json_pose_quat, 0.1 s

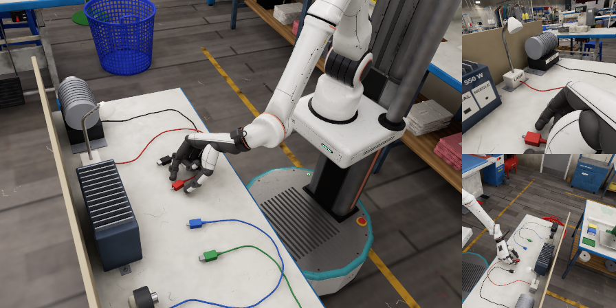R 652 -8 20, 65 10 -75, 15 -99 0, 23, tips 22 36 177, 22 97 178, 9 62 105, -14 57 94, -30 55 85. Base. Camera 1025 613 817, -48 -55 -69, -80 59 9
{"arm": {"position": [0.652, -0.008, 0.020], "rotation": [0.028, -0.933, -0.072, -0.351], "gripper": 0.023, "thumb": [0.022, 0.036, 0.177], "index": [0.022, 0.097, 0.178], "middle": [0.009, 0.062, 0.105], "ring": [-0.014, 0.057, 0.094], "little": [-0.030, 0.055, 0.085]}, "base": [0.000, 0.000, 0.000]}

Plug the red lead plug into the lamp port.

{"arm": {"position": [0.651, -0.008, 0.015], "rotation": [0.028, -0.933, -0.073, -0.351], "gripper": 0.022, "thumb": [0.021, 0.036, 0.177], "middle": [0.009, 0.062, 0.106]}}
